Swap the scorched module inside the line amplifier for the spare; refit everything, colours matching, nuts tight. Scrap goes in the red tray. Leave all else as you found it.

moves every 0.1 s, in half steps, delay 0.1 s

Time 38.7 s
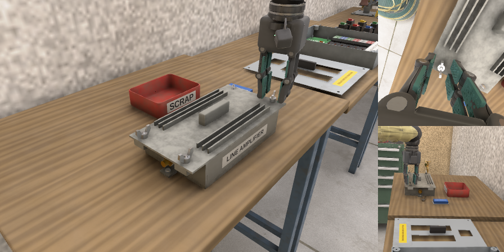C531 R546562394500600500419500559039e663500422

R499496499500600500500
R499498499500602500500e502480490
R499500499500604500500
R500498500500604500500e500476489
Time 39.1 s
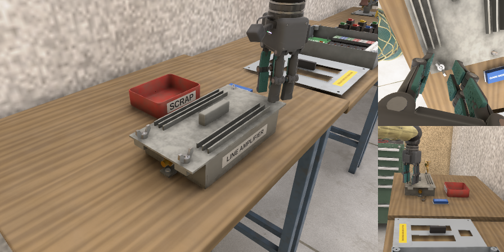C531 R546562394500600499492501600038e663494419

R501498499500604500500
R501500499500602500500e500474486
R499500499500602500500
R499498499500602500500e496470484
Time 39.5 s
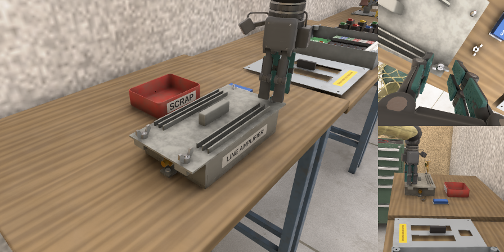C531 R546562394499600499565501576038e663488416

R500498497500602500500
R500500500500604500500e498468480
R500500500501604499500
R500502500500598500462e494466479
